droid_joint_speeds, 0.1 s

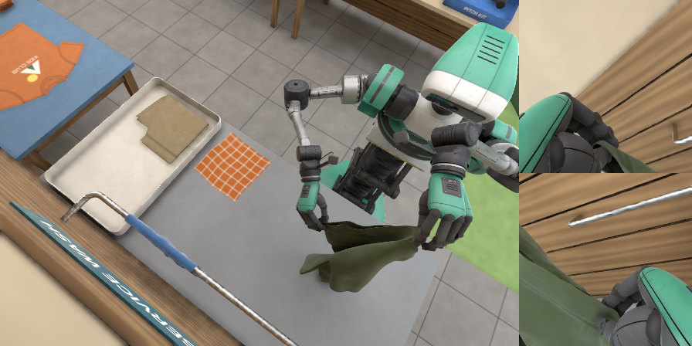R joints 75 59 -53 104 -98 41 -115, 599 -126 364, 17 84 -52, 98 -12 12, 0, tips 15 49 120, 19 60 126, 3 57 124, -13 52 122, -28 54 109. L joints 138 1 -86 51 49 -84 57, 628 16 657, 62 22 -76, -73 -19 -65, 0, tips 13 -48 121, 22 -54 125, 2 -55 125, -12 -48 122, -27 -50 109. Torso joints 255. Base. Camera 925 -212 1234, -37 -18 -91, -56 83 6

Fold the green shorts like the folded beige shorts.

[0.23, -0.06, -0.03, -0.09, -0.26, 0.24, -0.07, 1.00, 0.000, 0.000, 0.000, 0.000, 0.000, 0.000, 0.000, 0.000, 0.000, 0.000, 0.000, 0.000, 0.000, 0.000, 0.000, -0.07, 0.24, 0.03, 0.22, -0.02, 0.07, -0.01, 1.00, 0.000, 0.000, 0.000, 0.000, 0.000, 0.000, 0.000, 0.000, 0.000, 0.000, 0.000, 0.000, 0.000, 0.000, 0.000, 0.000, 0.000, 0.000, 0.00]
